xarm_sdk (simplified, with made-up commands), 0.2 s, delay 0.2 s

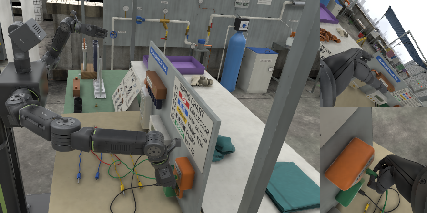R 608 -534 190, 33 60 -73, 15 -80 -59, 2, tips 15 29 89, 15 49 91, 6 38 53, -9 36 47, -19 36 43. L 394 304 532, 48 -88 0, -87 -47 16, 81, tips 13 10 103, 18 -89 104, 3 -89 105, -11 -90 102, -24 -88 86. Base. Camera 318 -1245 879, 26 85 -46, 96 -25 10
right.set_servo_cartesian([608.4, -534.0, 189.7, -141.3, -20.7, -5.5])
right.set_gripper_position(25)
right.move_thumb(14.8, 28.8, 89.3)
right.move_index(15.2, 49.4, 91.5)
right.move_middle(5.5, 38.2, 52.7)
right.move_ring(-8.5, 36.0, 46.6)
right.move_little(-18.5, 35.6, 42.7)
left.set_servo_cartesian([394.0, 303.8, 532.2, 91.5, -80.9, 27.0])
left.set_gripper_position(850)
left.move_thumb(12.6, 10.3, 103.3)
left.move_index(17.8, -89.0, 104.3)
left.move_middle(3.3, -89.5, 105.3)
left.move_ring(-10.6, -90.1, 102.1)
left.move_little(-23.7, -87.9, 85.8)
base.move(0.0, 0.0, 0.0)

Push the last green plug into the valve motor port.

right.set_servo_cartesian([619.6, -530.5, 190.9, -141.3, -20.8, -5.1])
right.set_gripper_position(0)
right.move_thumb(18.7, 48.6, 76.8)
right.move_index(20.2, 29.1, 76.4)
right.move_middle(5.6, 37.5, 53.3)
right.move_ring(-9.1, 35.6, 46.9)
right.move_little(-18.2, 35.7, 42.8)
left.set_servo_cartesian([394.6, 304.3, 531.8, 91.0, -80.8, 27.4])
base.move(0.1, 0.0, 0.0)
